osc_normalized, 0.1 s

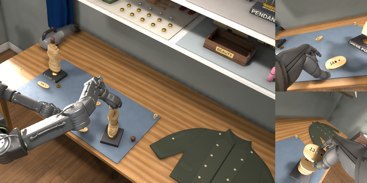R 688 -149 300, 23 14 -96, 57 -82 2, 31, tips 13 9 104, 13 68 105, 6 38 52, -9 36 47, -18 35 43. L 549 56 63, 25 -43 -87, -86 -50 0, 39, tips 12 -4 104, 12 -74 106, 5 -37 63, -8 -34 55, -18 -33 50. Base. Camera -123 -1049 1596, 53 49 -70, 75 -65 11

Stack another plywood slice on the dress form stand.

[-0.001, -0.002, -0.005, 0.024, -0.042, -0.003, 0.60, 0.000, 0.011, 0.000, -0.001, -0.012, -0.002, 0.000, 0.000, 0.000, 0.000, 0.000, 0.000, 0.000, 0.000, 0.000, 0.040, -0.056, -0.029, -0.007, -0.001, -0.007, 0.04, 0.000, 0.000, 0.000, 0.000, 0.000, 0.000, 0.000, 0.000, 0.000, 0.000, 0.000, 0.000, 0.000, 0.000, 0.000, 0.000, 0.000, 0.000]
